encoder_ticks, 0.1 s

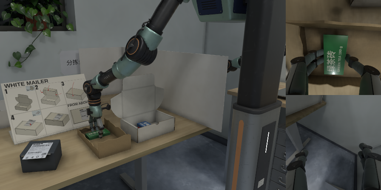R joints -20 27 89 39 -15 46, 479 -387 153, 81 5 -58, 34 -85 41, 126, tips 0 -75 146, 12 74 147, -12 74 147. L joints 14 25 44 29 -62 -23, 417 468 20, 1 -3 -100, -100 4 -1, 50, tips 0 37 145, 12 -30 146, -12 -30 146. Torso joints 905. Base. Camera -550 875 495, 79 -56 -27, -58 -82 -1
1823,2354,3062,2492,1874,2573,126,0,-75,146,12,74,147,-12,74,147,2206,2328,2543,2383,1348,1783,50,0,37,145,12,-30,146,-12,-30,146,905,0,0,2048

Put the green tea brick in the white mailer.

1823,2354,3062,2492,1874,2573,126,0,-75,146,12,74,147,-12,74,147,2205,2328,2546,2384,1347,1783,35,0,21,142,12,-18,144,-12,-17,144,905,0,0,2048
